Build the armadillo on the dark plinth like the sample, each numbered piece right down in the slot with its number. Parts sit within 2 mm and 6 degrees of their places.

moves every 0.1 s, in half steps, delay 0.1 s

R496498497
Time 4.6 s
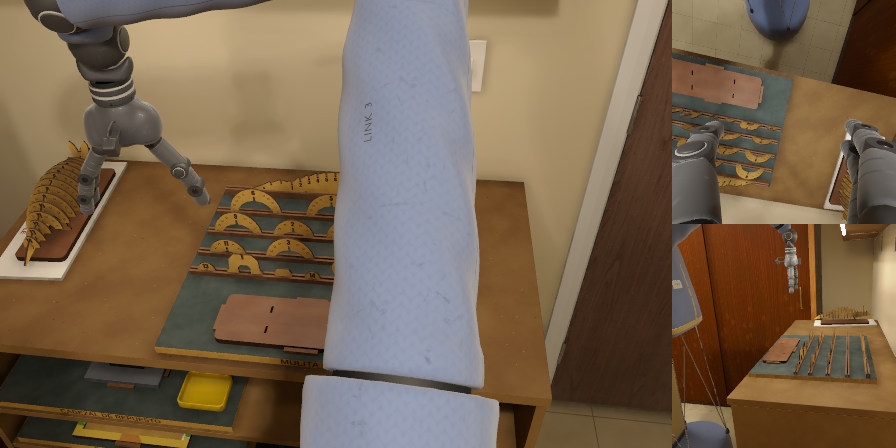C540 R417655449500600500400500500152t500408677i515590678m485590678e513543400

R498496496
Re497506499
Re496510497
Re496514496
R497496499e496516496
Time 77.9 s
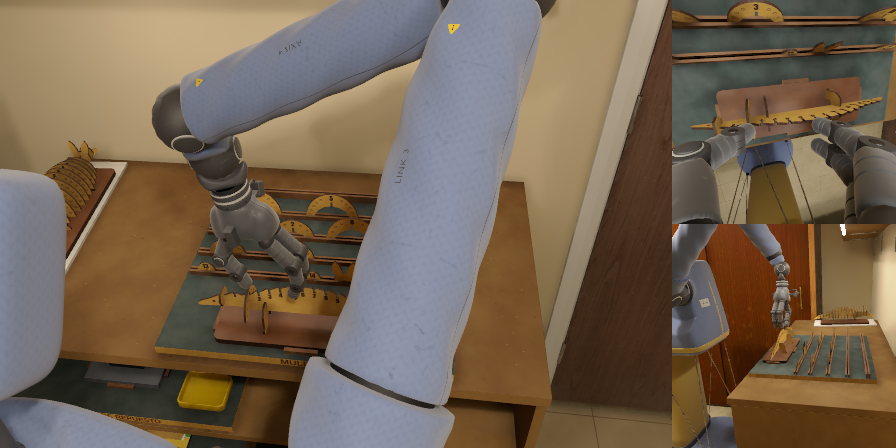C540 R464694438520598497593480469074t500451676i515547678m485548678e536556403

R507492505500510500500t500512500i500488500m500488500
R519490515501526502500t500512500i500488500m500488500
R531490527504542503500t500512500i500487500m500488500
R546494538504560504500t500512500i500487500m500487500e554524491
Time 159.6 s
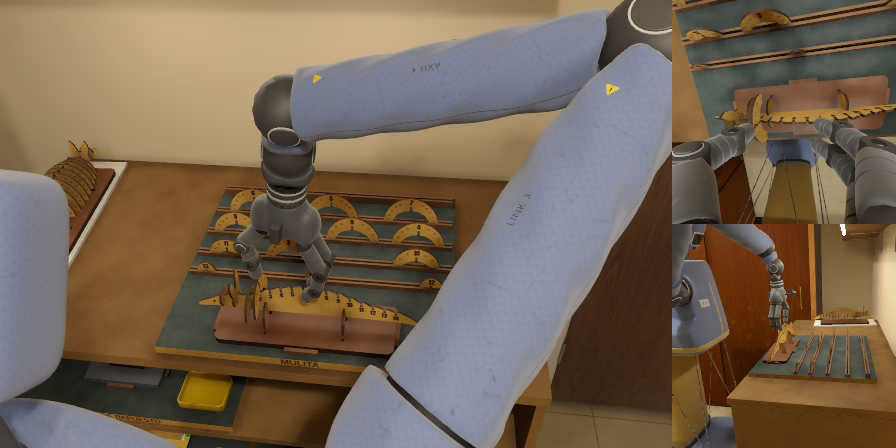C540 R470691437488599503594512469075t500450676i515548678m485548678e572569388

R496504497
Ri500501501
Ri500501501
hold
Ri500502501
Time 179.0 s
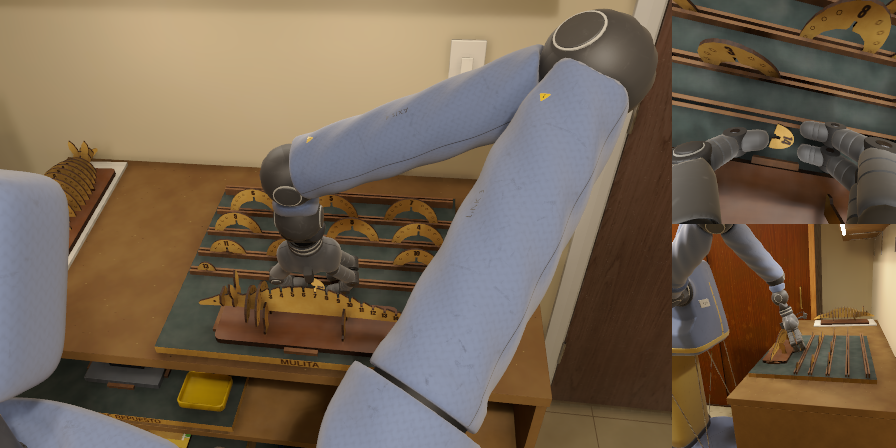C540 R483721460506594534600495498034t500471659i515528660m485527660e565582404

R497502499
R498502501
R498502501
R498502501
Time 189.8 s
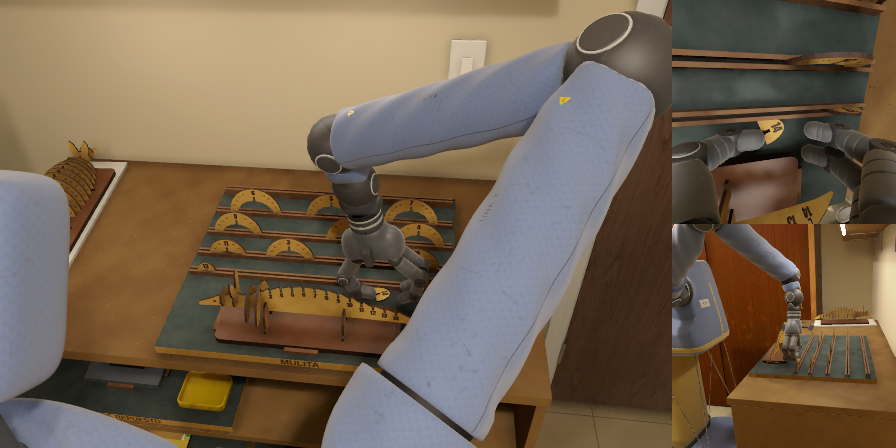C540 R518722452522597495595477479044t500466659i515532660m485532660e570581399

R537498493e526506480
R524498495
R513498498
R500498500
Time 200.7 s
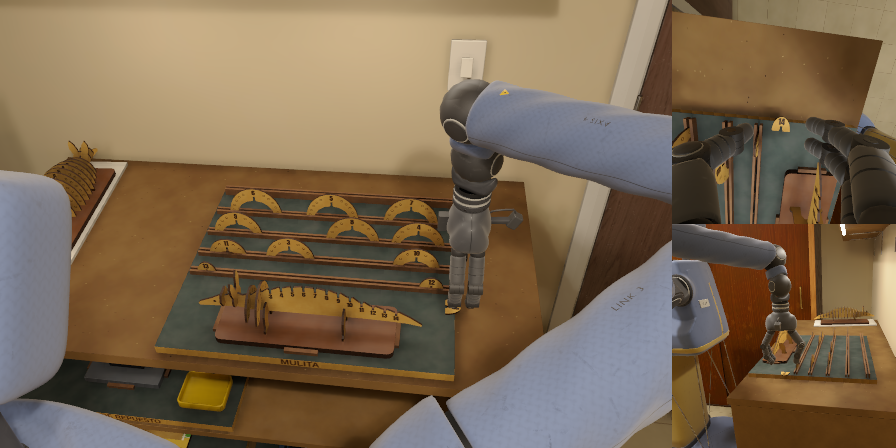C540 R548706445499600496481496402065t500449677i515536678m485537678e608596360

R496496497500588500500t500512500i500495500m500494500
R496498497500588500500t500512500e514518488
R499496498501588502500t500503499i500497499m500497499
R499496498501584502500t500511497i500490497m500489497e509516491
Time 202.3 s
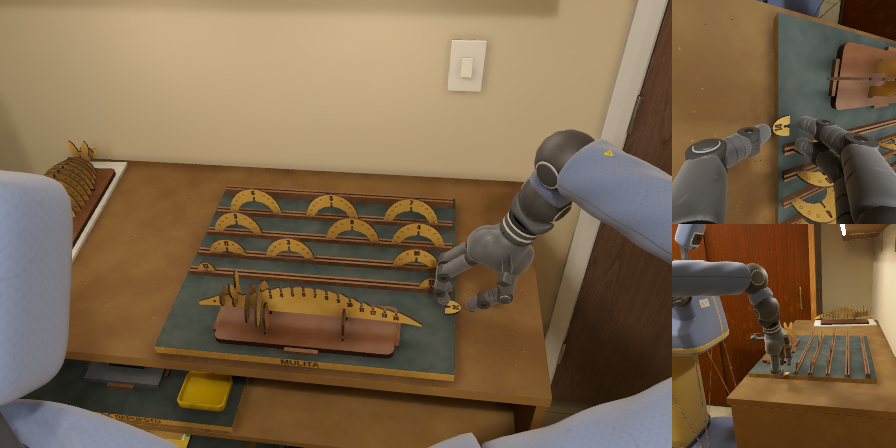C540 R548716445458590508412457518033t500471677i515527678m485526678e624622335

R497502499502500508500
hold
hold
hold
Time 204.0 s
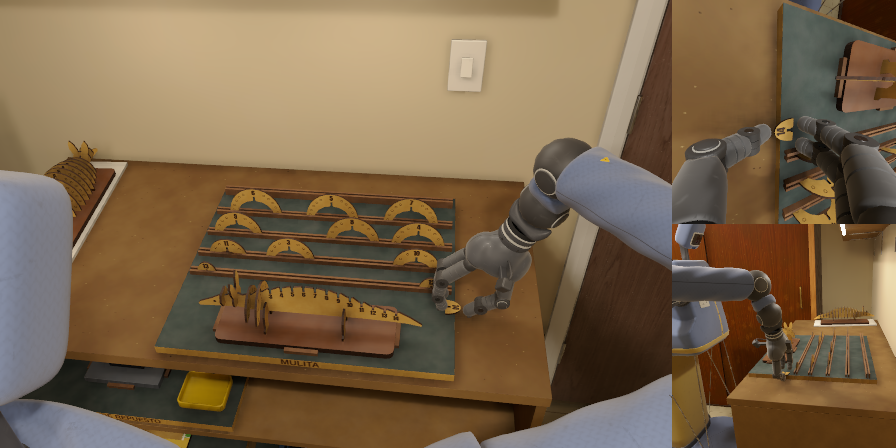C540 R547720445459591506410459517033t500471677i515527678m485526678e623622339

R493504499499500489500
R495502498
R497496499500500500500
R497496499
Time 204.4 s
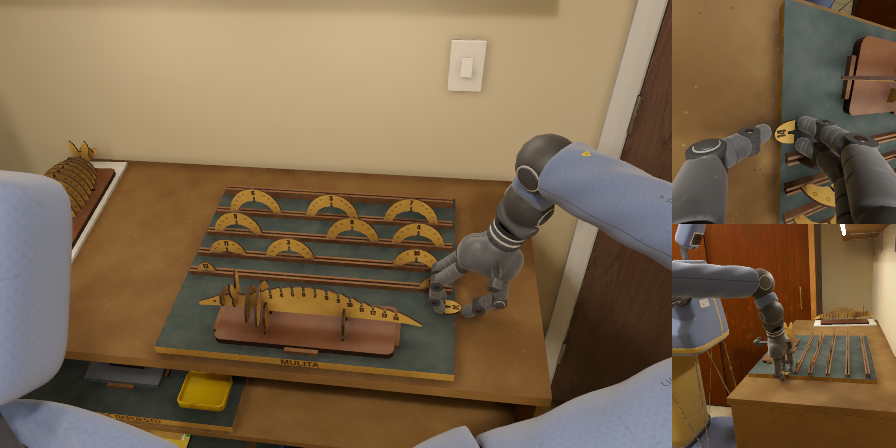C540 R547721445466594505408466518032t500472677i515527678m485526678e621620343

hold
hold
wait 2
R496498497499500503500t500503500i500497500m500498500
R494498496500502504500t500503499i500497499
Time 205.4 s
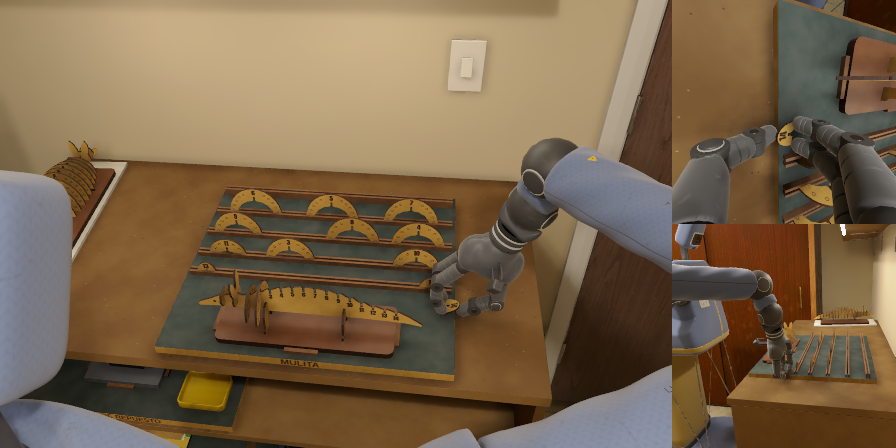C540 R546721445462592506410461519011t500484673i515517676m485518676e622622341

Rt500485507i500511505m500511505
Rt500483507i500513505m500512505
Rt500488504i500505502m500505502
Rt500499500i500501500m500501500
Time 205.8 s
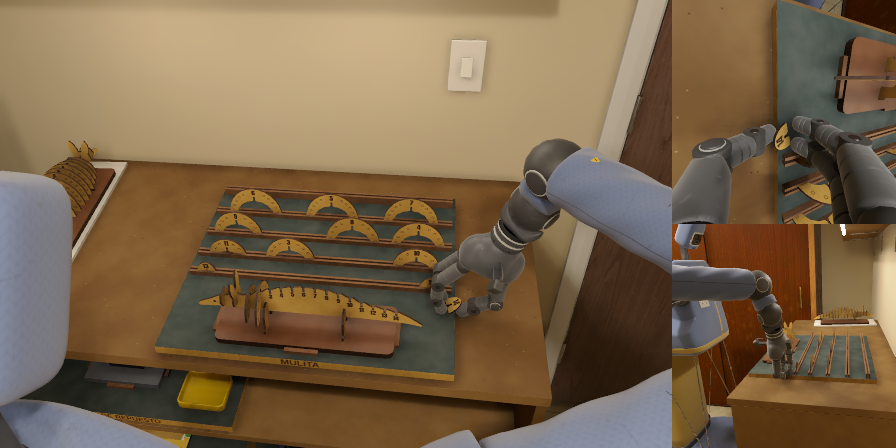C540 R545721445461592506410460519023t500476677i515522678m485522678e622622340

R497498499501500497500t500503499i500497499m500497499
R496496497498500492500t500504499
R495494498497500486500t500504499
R494492501496500484500t500502500
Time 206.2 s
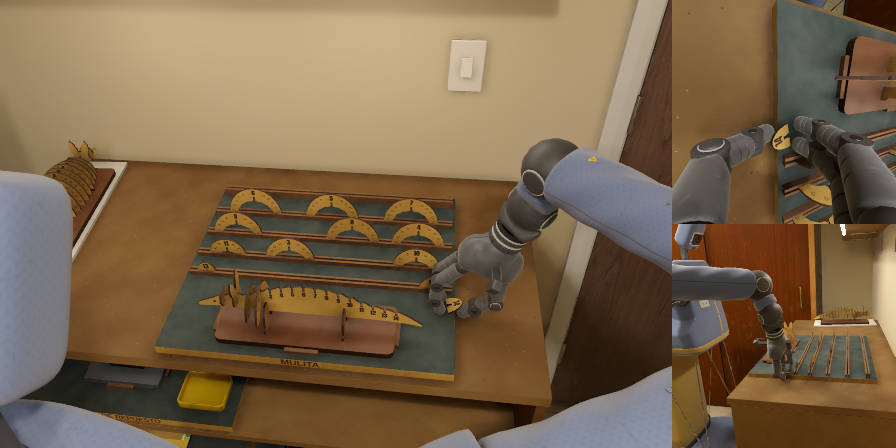C540 R545721445463593506409463520022t500476677i515521678m485521678e622621341

R496492500497500486500
hold
hold
hold
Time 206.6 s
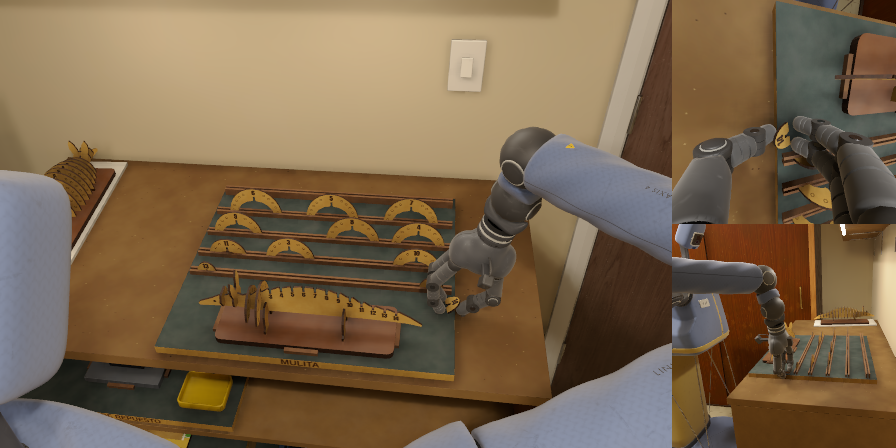C540 R545720445472596504406471520020t500478677i515521678m485521678e620618346

hold
hold
hold
R493496499499500494500t500502500i500499500m500499500
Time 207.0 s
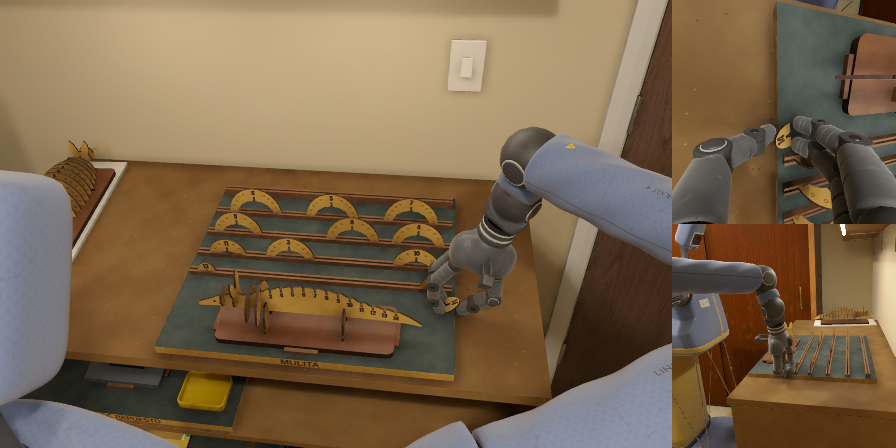C540 R545720445472596504406471520020t500478677i515521678m485521678e620618346

R493494499498500487500t500505498i500496499m500496499
R491492500496500484500t500502500i500499500m500499500
R493492499497500486500t500499500i500499500m500499500
R494494501497498490500
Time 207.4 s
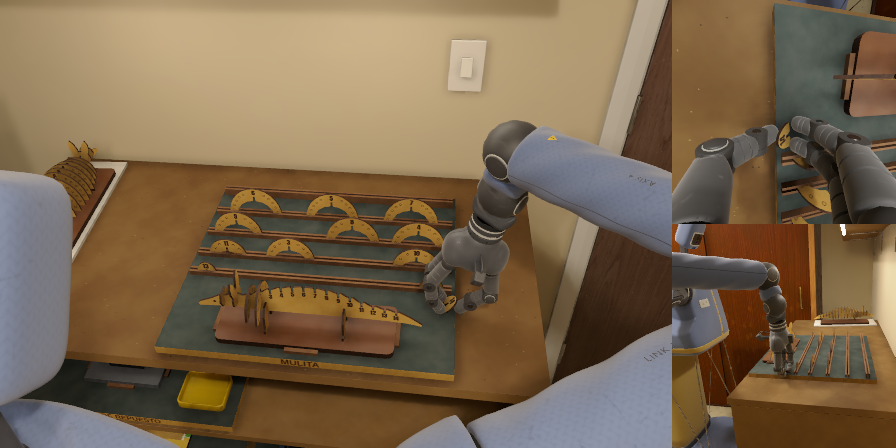C540 R544719445480598502404480520015t500481676i515519678m485519678e618615351

R498496496498500496500
hold
R499498498
hold
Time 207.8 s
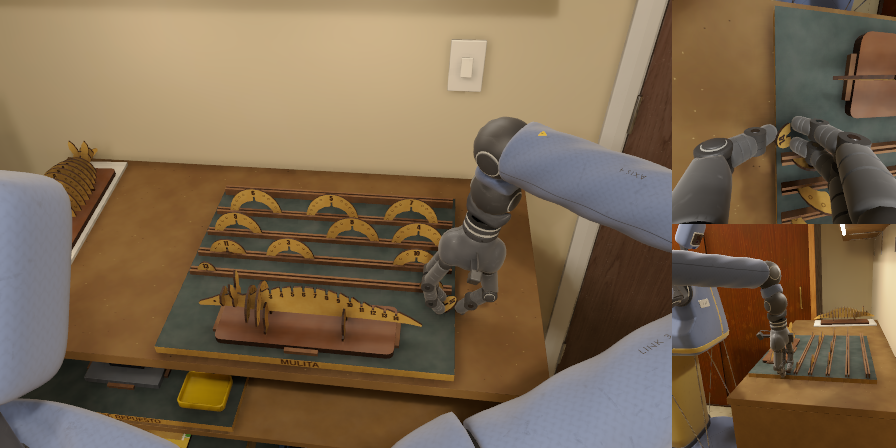C540 R544719445482598502404482520017t500479676i515519678m485519678e616613353

hold
R496498500
hold
hold
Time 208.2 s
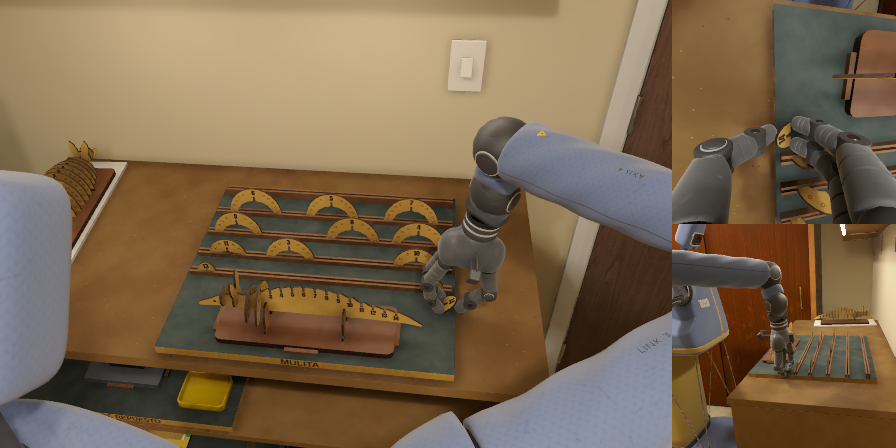C540 R544720445482598501404483520017t500479676i515519678m485519678e616613354

R496496497
hold
hold
R496496502499498494500t500501500i500499500m500499500
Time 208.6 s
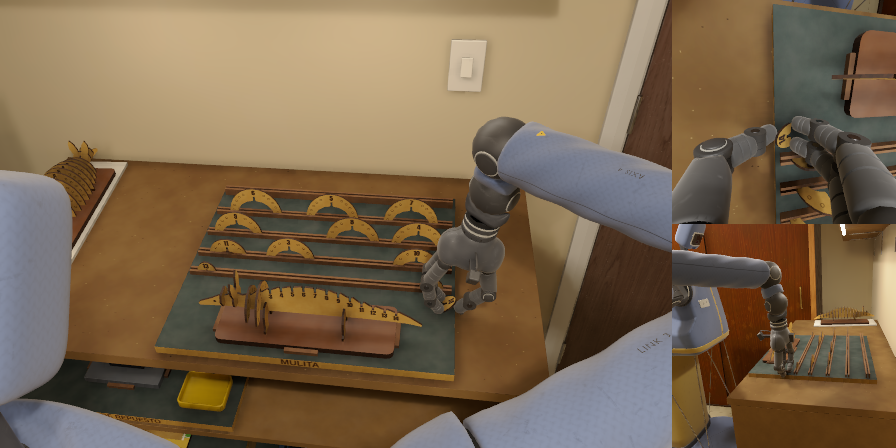C540 R544719445482598502404483520017t500479676i515519678m485519678e616613354

R495494503498496487500t500502500m500498500e481474530
R491494504498496483500t500511496i500492497m500492497
R492492502498496483500t500502500i500499500m500499500
R496494500t500509497i500492498m500493498
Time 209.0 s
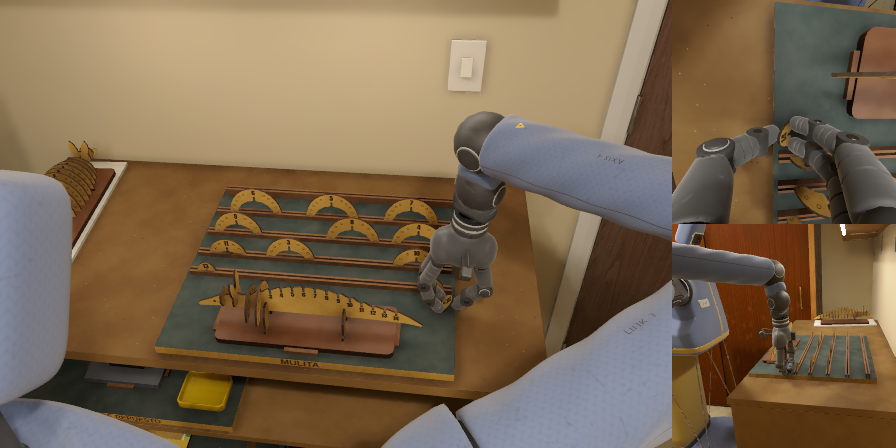C540 R543719446491600500402492518007t500485675i515515676m485514677e613608359

Rt500498502i500501502m500501502
R501498497499500498500t500502500i500498500m500498500
Rt500507497i500495498m500494498
Rt500497501i500501500m500501500
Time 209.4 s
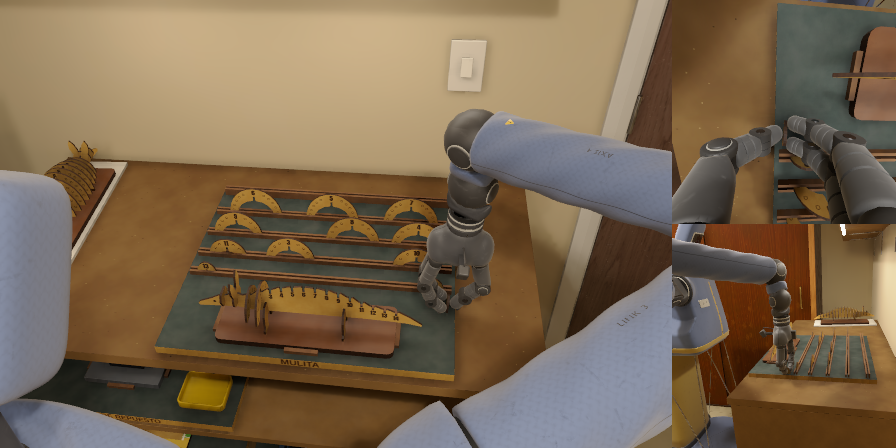C540 R544719446494600499402495517004t500487675i515513677m485513677e611607362

Rt500495502i500503501m500503501
Rt500494503i500503502m500504502
Rt500497501m500502501
R499496498t500499500
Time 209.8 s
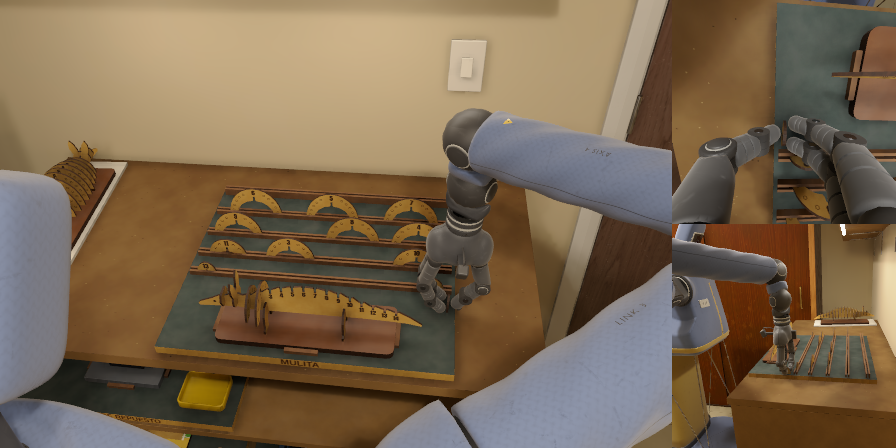C540 R543719446495600499402495517009t500483677i515515678m485515678e611607362

Rt500501500
R498496496t500501500
hold
hold
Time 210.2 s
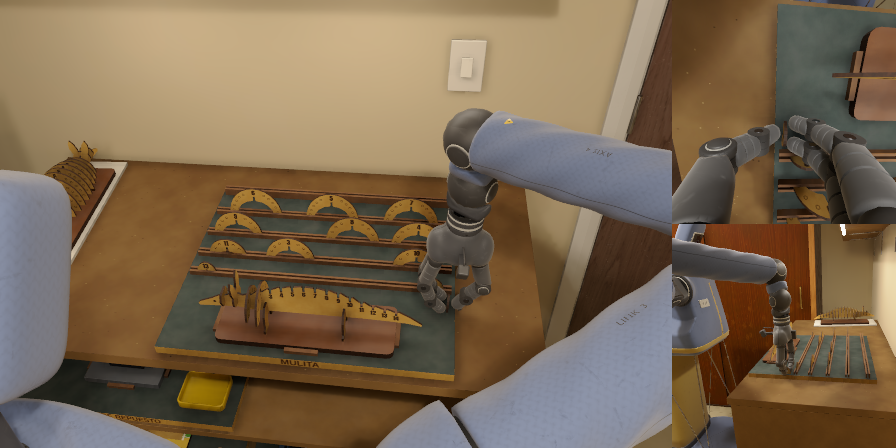C540 R544719446495600499402495517009t500484677i515515679m485515678e611607362

hold
R498496501500502500500
R496496502500506500500
R496494502501506502500
R496494502503506501500
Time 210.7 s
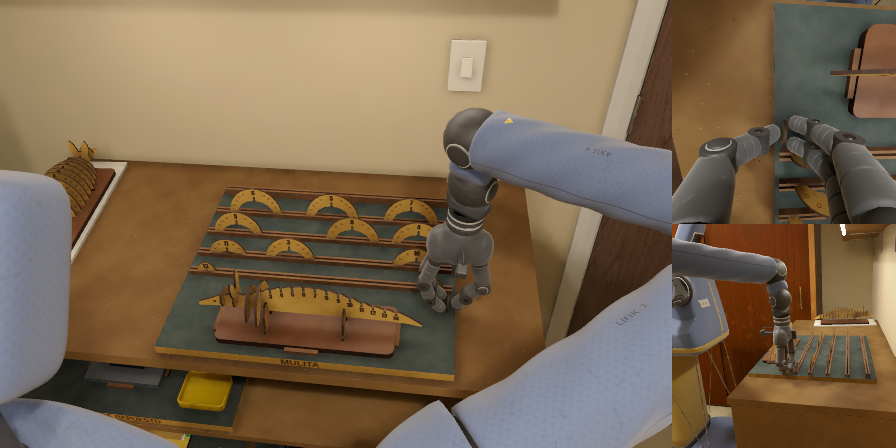C540 R543718447494600499402495520009t500484677i515515679m485515678e611607362

hold
hold
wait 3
Rt500505500i500494500m500495500
hold
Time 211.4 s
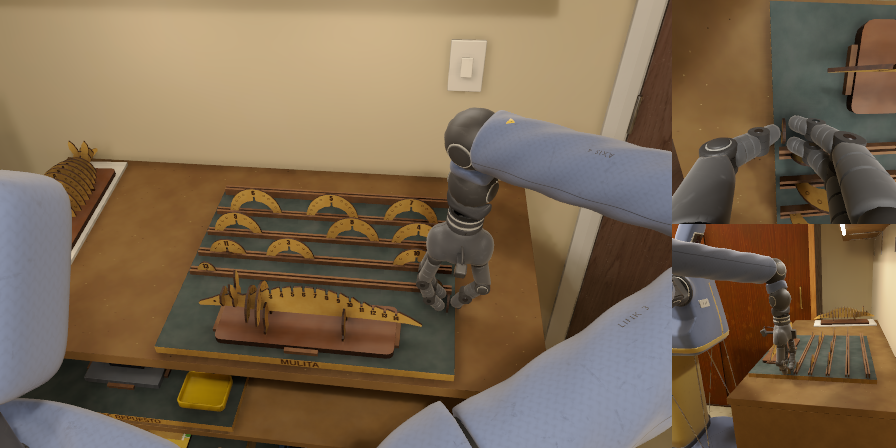C540 R543718447494600500403494522009t500484677i515515679m485515678e611607362

Rt500505500i500494500m500495500
Rt500501500i500498500m500495500
Rt500506497i500495497m500496498
Rt500511494i500491495m500493496
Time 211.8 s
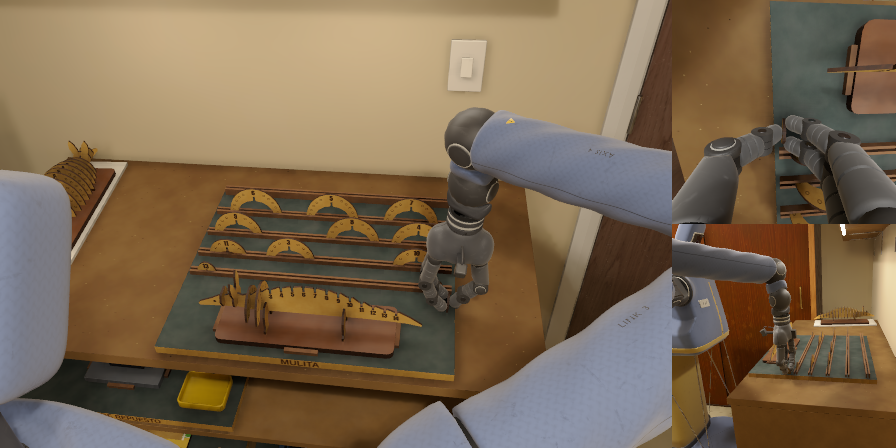C540 R543718447494600500403494522001t500487677i515511679m485510679e611607362

Rt500516493i500488495m500490495
Rt500514493
hold
Rt500513494i500489495
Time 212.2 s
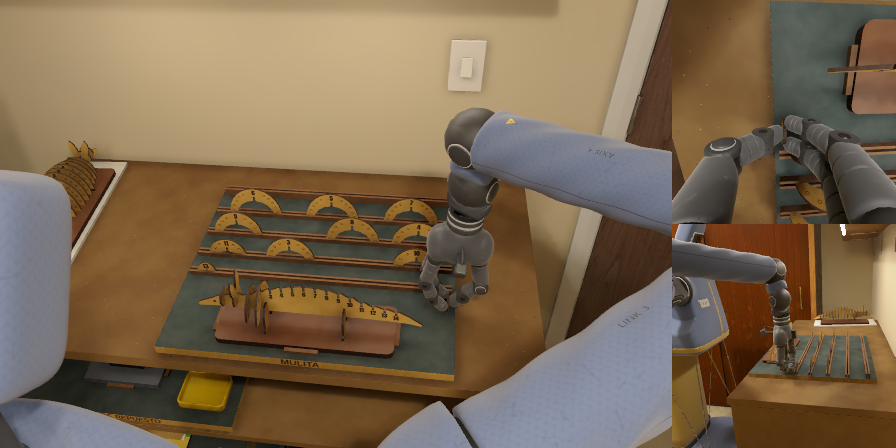C540 R543718447494600500403494522000t500489676i515510678m485510678e611607362

hold
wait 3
R499496498
R499492498
R496484497
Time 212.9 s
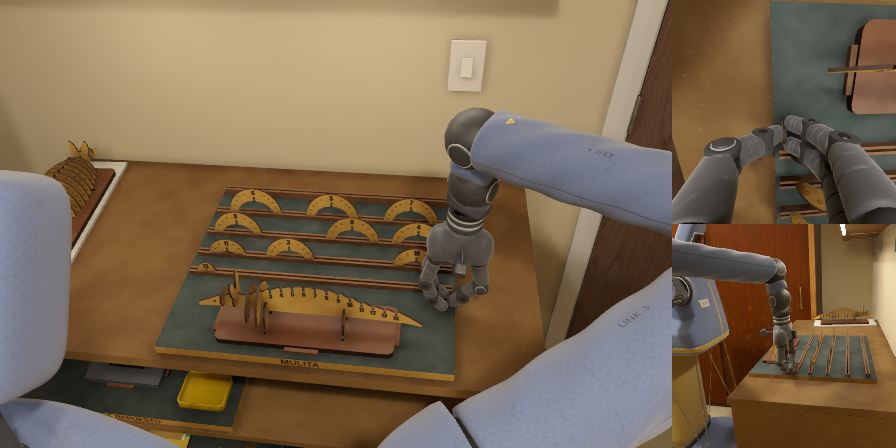C540 R543718447494600500403494522000t500489676i515510678m485510678e611607361

R496476497
R496472497
R497472499
R497476499
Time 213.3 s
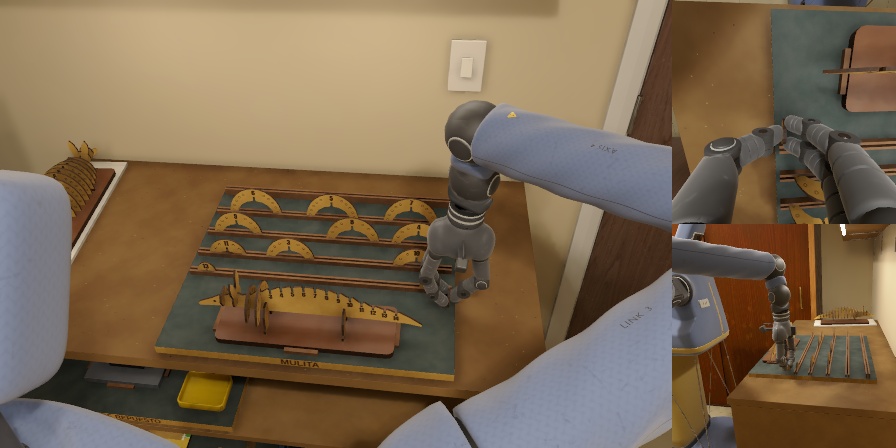C540 R543714447494600501403494522000t500489676i515510678m485510678e611606361

R499482498
R499488498
hold
hold
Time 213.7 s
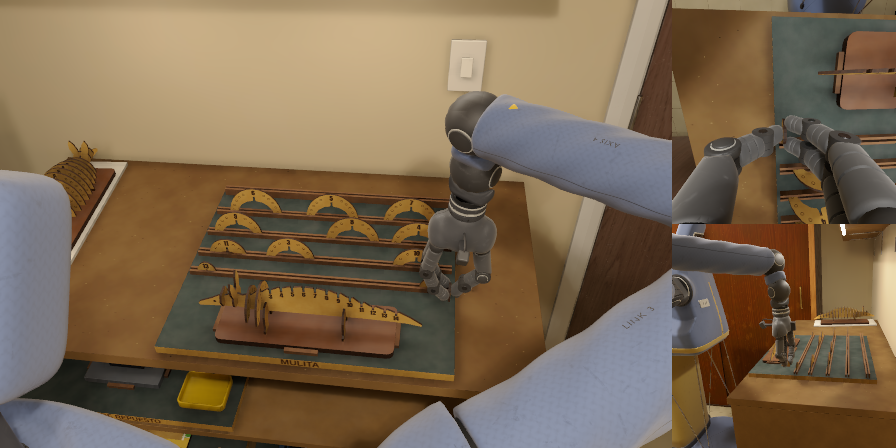C540 R543711447494600501403494522000t500489676i515510678m485510678e611605360

hold
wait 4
R496488497e494488501
R491476496e491470496
R464466478498498501500e490464494
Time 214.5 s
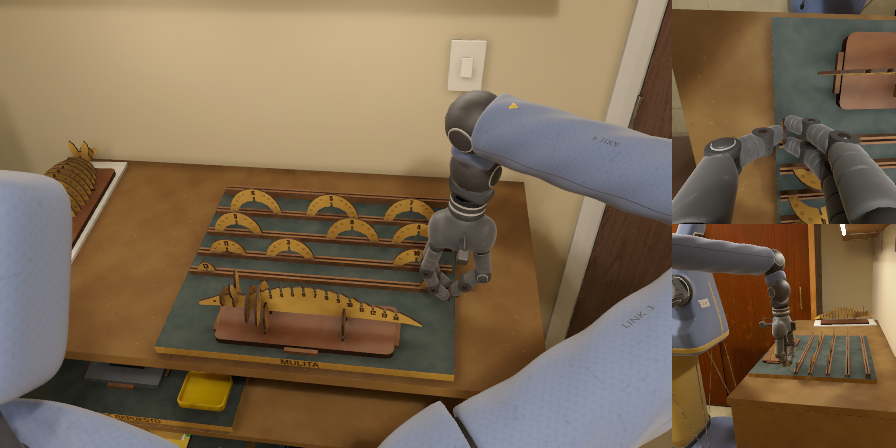C540 R543710447494600500403494522000t500489676i515510678m485510678e611603360

R435464459499494503500e493472495
R409466443500492504500e494480496
R398470435500492504500e494484501
R414480445500494504500e494490505
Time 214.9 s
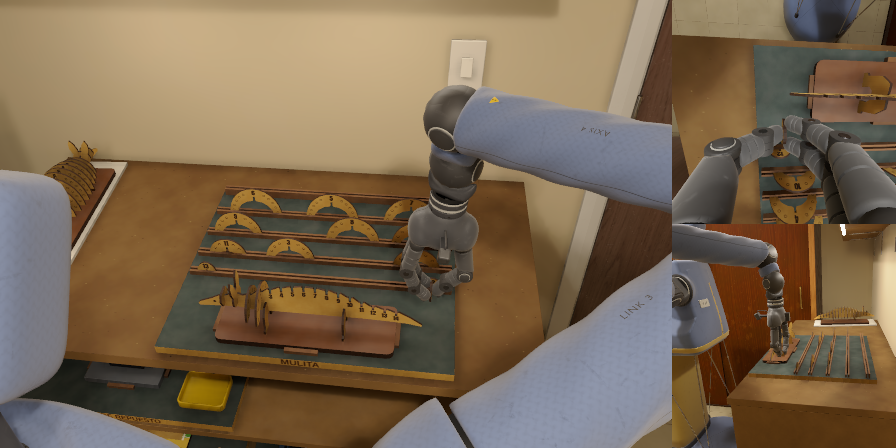C540 R531703439492600500402492519000t500489676i515510678m485510678e608596359

R438488462500496504500
R468494480
R487496493
hold
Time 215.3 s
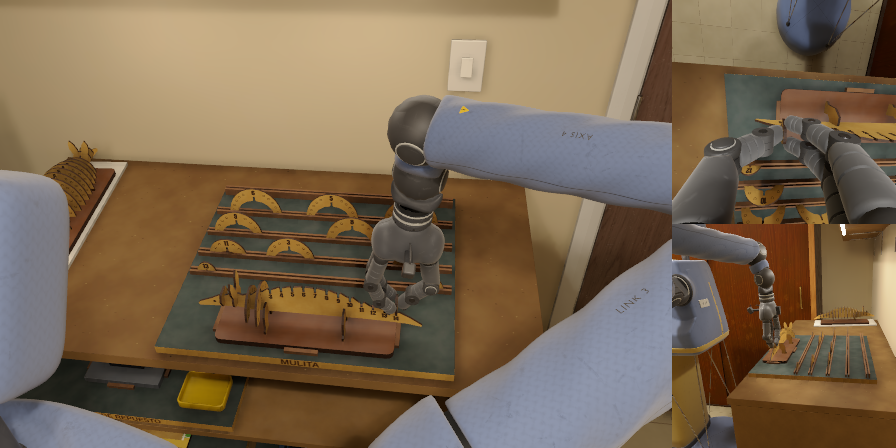C540 R518700431490600501402490515000t500489676i515510678m485510678e607593361

hold
hold
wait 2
R499498498498500501500
R500498500
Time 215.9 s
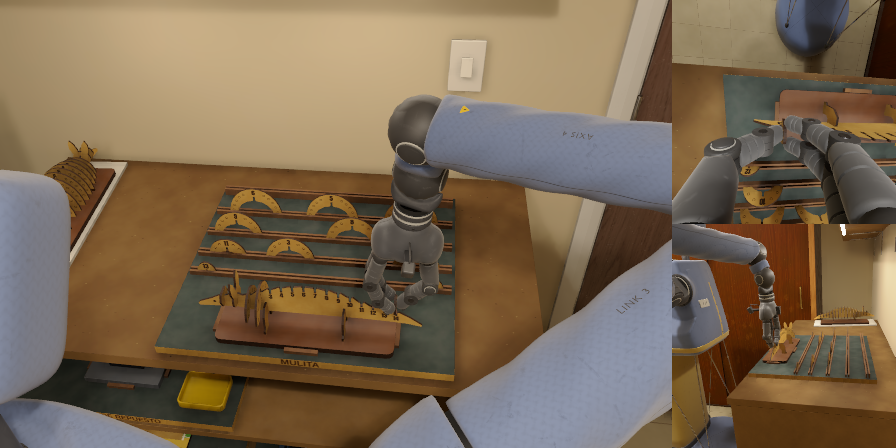C540 R517700431490599500402490516000t500489676i515510678m485510678e607593361

R500500500496500502500
R500504500496500502500
R500506500
R499508498498500501500
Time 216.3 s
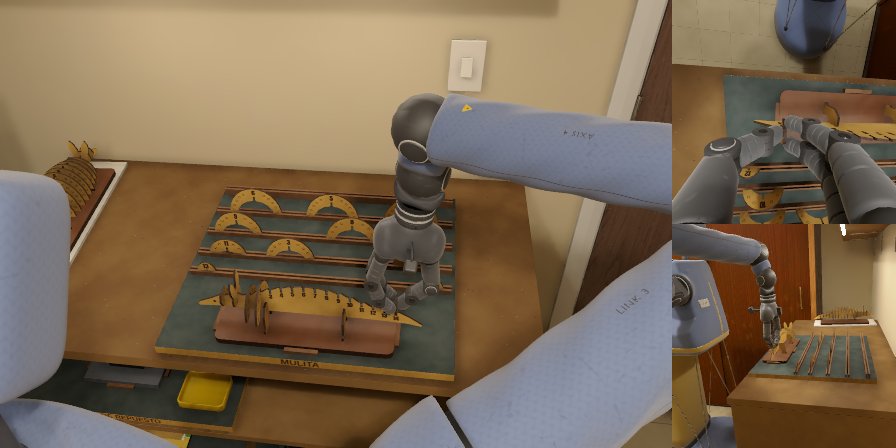C540 R518701431488599498402489516000t500489676i515510678m485510678e607594361

R497508499
R497508499
R496506497
R496506497
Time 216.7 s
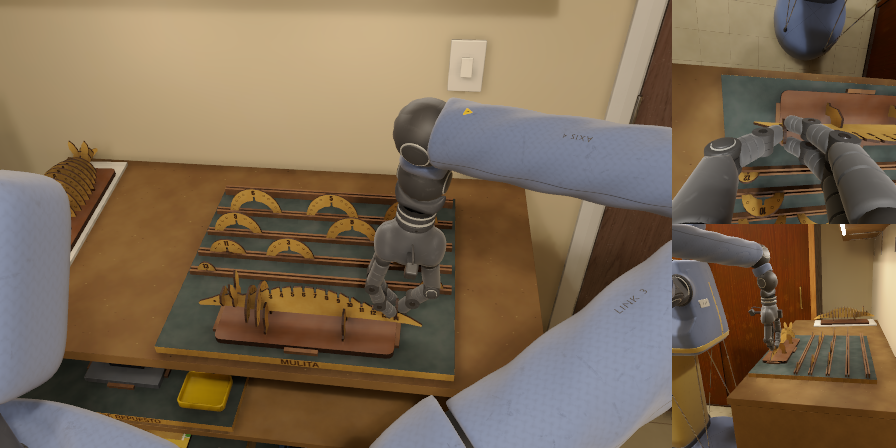C540 R518703431488599497402489516000t500489676i515510678m485510678e607596362

hold
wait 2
Rt500509496i500492497m500492497
R497496499t500503499i500498499m500498499
Rt500499500i500501500m500501500
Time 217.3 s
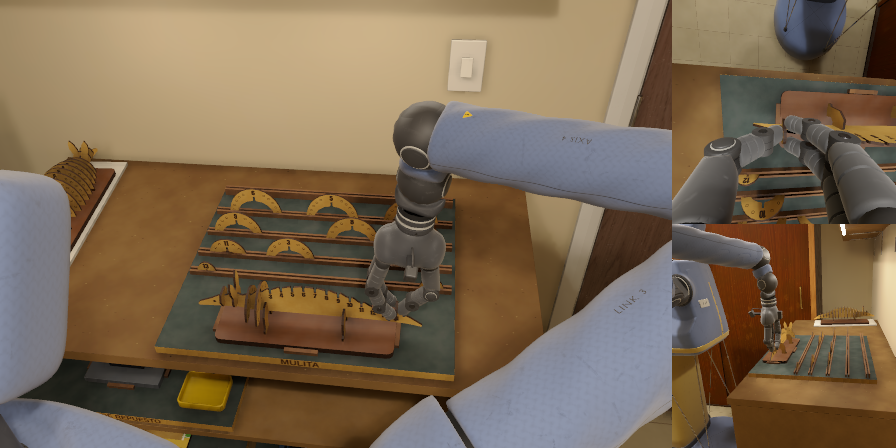C540 R518704431488599497402489516000t500489676i515510678m485510678e607596362

R497494499t500498500i500502500m500502500
R497488499t500497500i500503500m500503500
R498480496t500497500i500504500m500504500
R498470496m500503500
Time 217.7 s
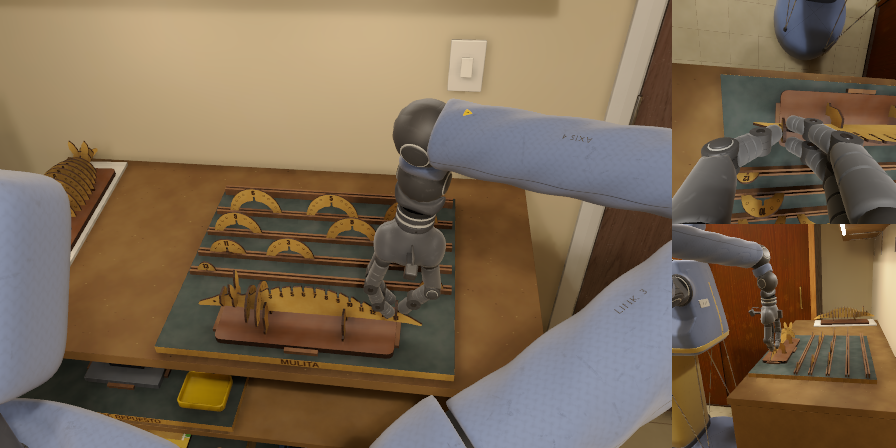C540 R518703431488599497402488516005t500486677i515513678m485513678e607596362

R498464496t500498500e498486487
R497468499m500501500e499486489
R497476499t500499500i500501500
R497486499
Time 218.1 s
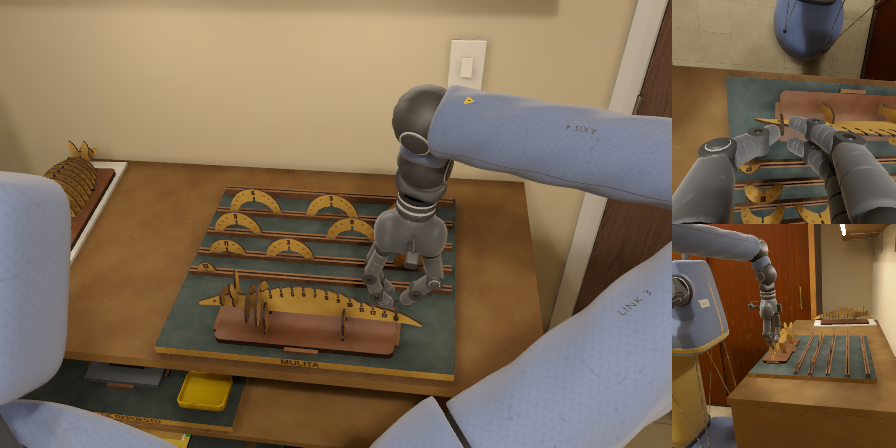C540 R518697431488599497402488516010t500483677i515515678m485515678e607593360

hold
hold
R491496500t500496500i500504500m500504500
R481494503502502499500t500488500i500512500m500512500
R462492508502506499500t500480500i500520500m500520500
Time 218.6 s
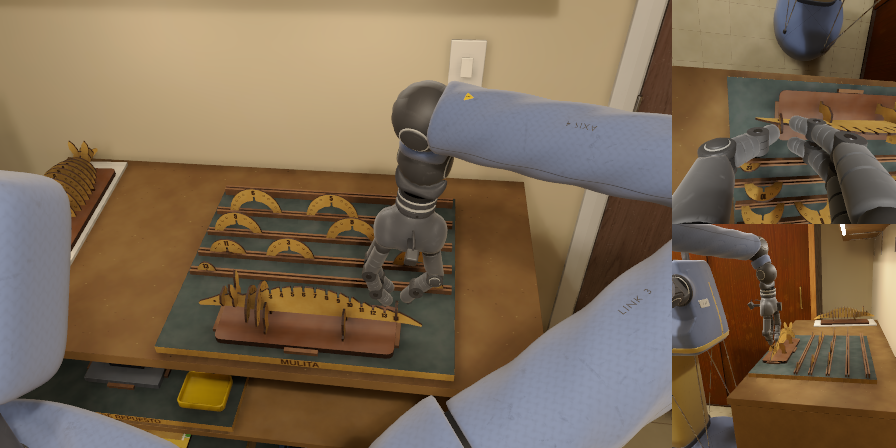C540 R518696431488599497402488516012t500482677i515517678m485516678e606592360

R441490512502510499500t500475500i500525500m500525500
R429490515502512499500t500474500i500527500m500527500e467482546
R431492514502512499500t500474500i500527500m500527500e468482543
R451492509501508502500t500477500i500524500m500524500e479490526
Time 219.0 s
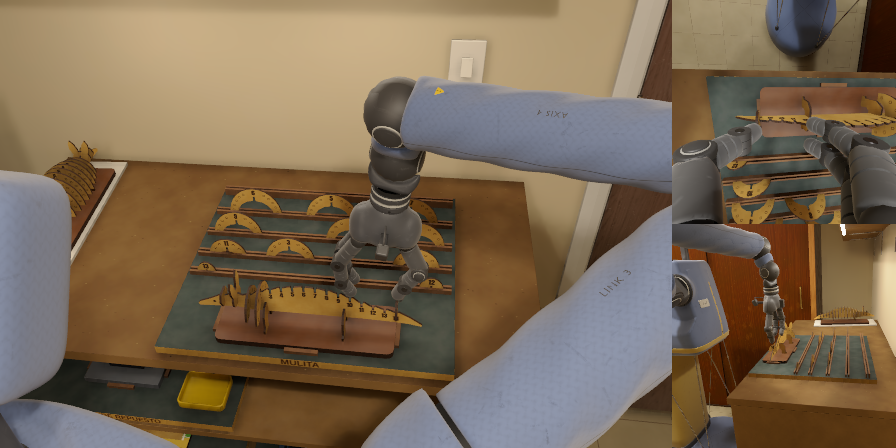C540 R507695434489599499403489522065t500455677i515543679m485543678e600588368

R477494503501504502500i500515499e494500510
R493500499500502500500
R496506497501500497500
R497510499500500496500
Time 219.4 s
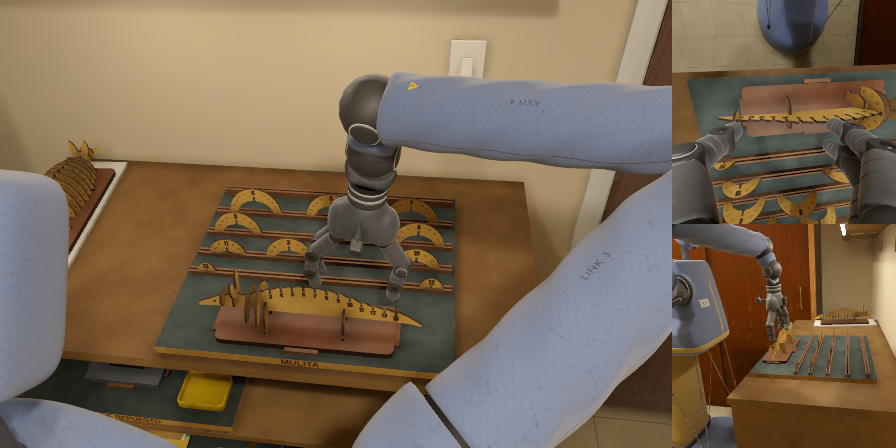C540 R500694436489599500404489526110t500433677i515566678m485566679e596586373

R499512498501500493500
R501518497500500491500
R503522496500500491500
R501522497i500498502
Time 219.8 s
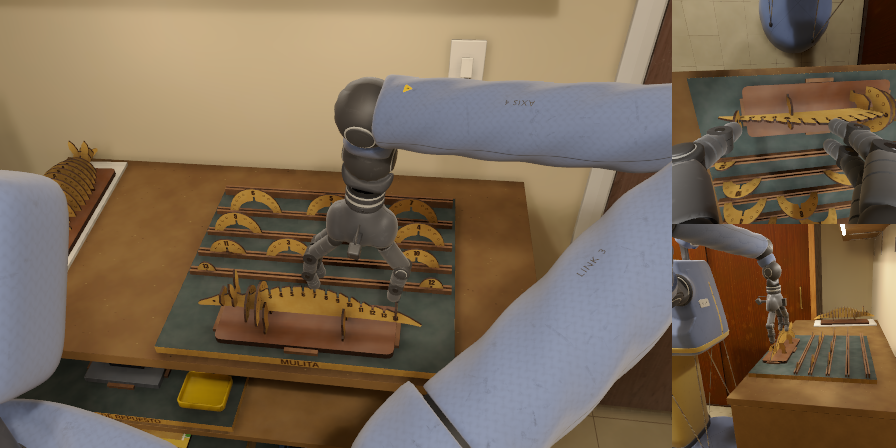C540 R501695436491600500404491526112t500432677i515568676m485566678e595586374

Ri500497503
Ri500496504
Ri500495504
R496518497497502486500i500494504
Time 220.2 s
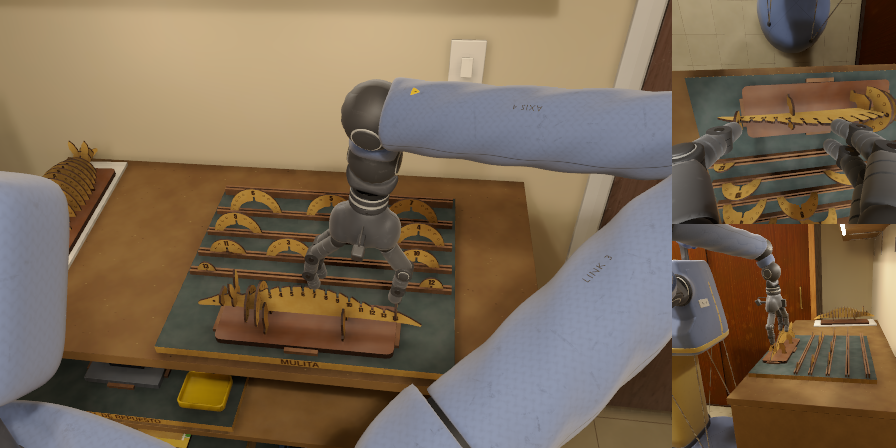C540 R501696436489599501404489526113t500432677i515570676m485566678e597588373

Ri500494504
Ri500493504
hold
R498522496i500493503
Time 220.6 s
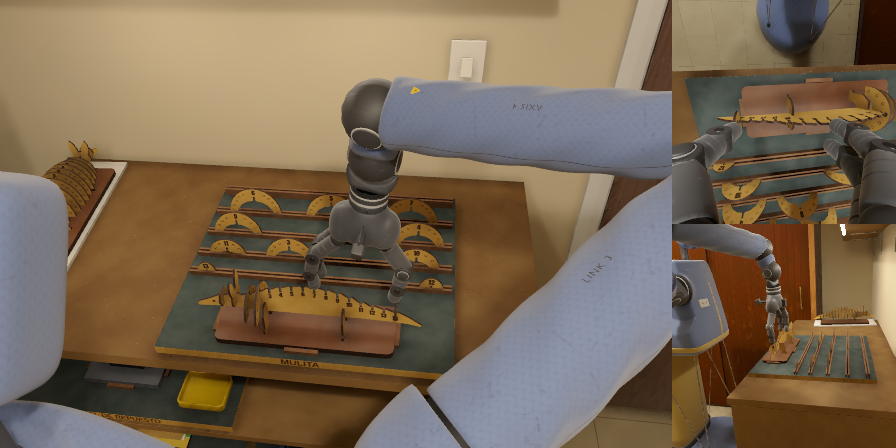C540 R501695436488599501404489526113t500432677i515569678m485566678e597588373

R501524497498500487500
R503524496499500489500i500492503
R502526495499502489500
R497526495499502489500i500490503
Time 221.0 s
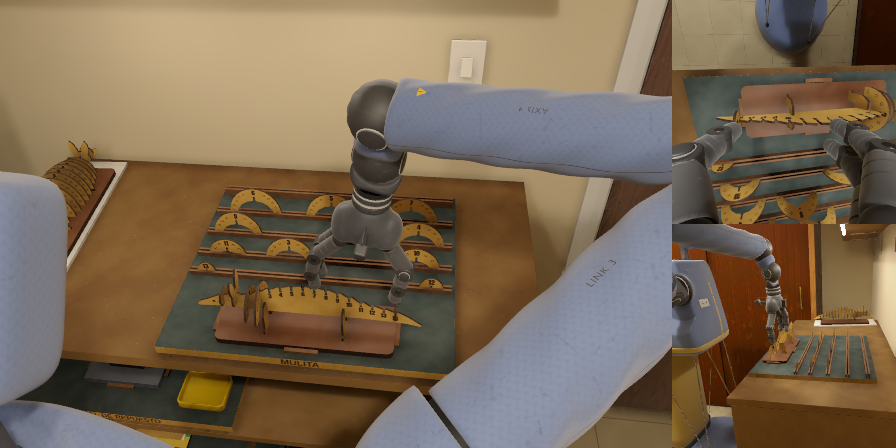C540 R501696436486599501404487525113t500432677i515570678m485566678e599589371

R496526496498502492500i500489503
R495528498499502494500i500488503
R496530497499500494500i500488502
R498530496500500496500
